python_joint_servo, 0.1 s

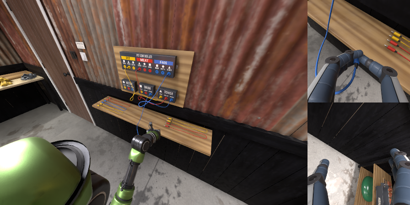R joints 6 -40 132 18 -63 27, 382 -244 738, 85 -24 -47, 23 -63 74, 126, tips 0 -75 146, 12 74 147, -12 74 147. L joints 5 -7 136 19 -65 103, 554 279 917, 70 41 -59, 56 -82 9, 0, tips 0 8 144, 12 0 143, -12 -13 147. Torso joints 491. Base. Head 27 34. Camera 109 41 1515, 73 38 -57, 46 -89 0
right.servo_j([0.109, -0.704, 2.304, 0.311, -1.100, 0.475])
right.gripper.move(0.126)
right.move_thumb(0.000, -0.075, 0.146)
right.move_index(0.012, 0.074, 0.147)
right.move_middle(-0.012, 0.074, 0.147)
left.servo_j([0.090, -0.127, 2.382, 0.333, -1.130, 1.800])
left.gripper.move(0.000)
left.move_thumb(0.000, 0.008, 0.144)
left.move_index(0.012, 0.000, 0.143)
left.move_middle(-0.012, -0.013, 0.147)
torso.move(0.491)
base.move(0.000, 0.000, 0.000)
head.move(0.478, 0.600)

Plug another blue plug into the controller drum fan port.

right.servo_j([0.107, -0.704, 2.304, 0.310, -1.099, 0.477])
left.servo_j([0.366, -0.071, 2.427, 0.776, -1.339, 1.631])
left.move_thumb(0.000, 0.000, 0.141)
left.move_index(0.012, 0.003, 0.141)
left.move_middle(-0.012, 0.003, 0.140)
